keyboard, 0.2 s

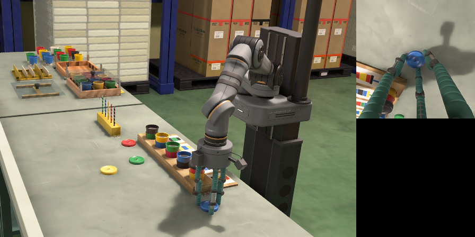R 134 692 1185, 0 100 0, 11 0 -99, 54. Base. Camera 706, 2 34 94, 100 -6 0

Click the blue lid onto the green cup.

> r11 x10
